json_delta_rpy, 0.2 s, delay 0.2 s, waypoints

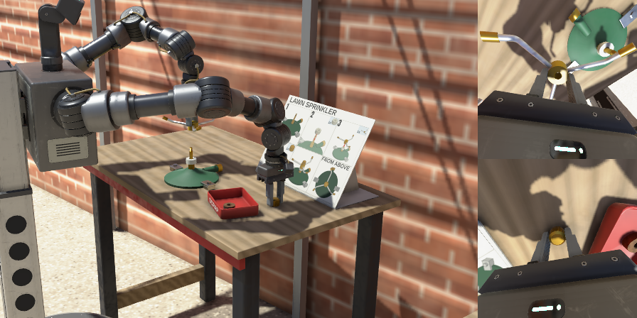R 628 -393 856, 0 0 -100, -98 -20 0, 29. L 530 56 1013, 0 0 -100, -76 -65 0, 37. Base. Camera -283 -2043 1619, 41 86 -32, 90 -43 0

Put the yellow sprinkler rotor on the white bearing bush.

{"right": {"position": {"x": 0.0, "y": -0.5, "z": -0.4}, "rotation": {"roll": 0.0, "pitch": -0.1, "yaw": 0.0}, "grip": 0.00}, "left": {"position": {"x": -48.4, "y": -100.6, "z": -2.4}, "rotation": {"roll": 0.0, "pitch": 0.3, "yaw": -0.4}, "grip": 0.00}, "base": {"forward": -0.1, "left": 0.0, "turn_left": 0.0}}
